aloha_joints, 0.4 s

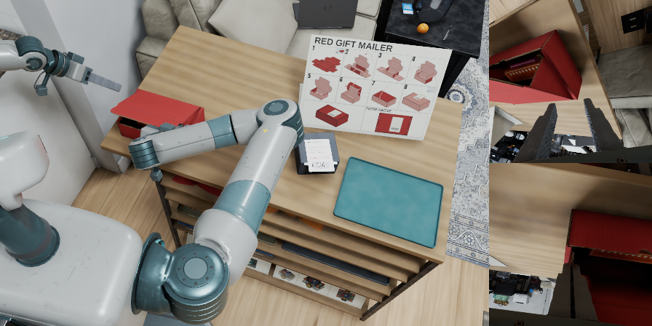R joints 82 15 -110 123 26 -103 119, 599 -31 964, 78 -10 -62, 12 99 0, 2. L joints 98 55 -114 107 89 -32 31, 678 220 1010, 41 -49 -77, 42 85 -33, 45. Torso joints 773. Base. Camera -106 -340 2003, 51 9 -85, 21 -98 3
[1.715, 0.959, -1.987, 1.859, 1.558, -0.566, 0.539, 0.35, 1.427, 0.262, -1.918, 2.147, 0.450, -1.794, 2.084, 0.02, 0.773, 0.000, 0.000, 0.000]

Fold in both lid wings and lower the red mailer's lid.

[1.487, 0.835, -1.671, 1.440, 2.160, -0.893, -0.169, 0.47, 1.418, 0.264, -1.925, 2.136, 0.451, -1.778, 2.085, 0.00, 0.779, 0.000, 0.000, 0.000]
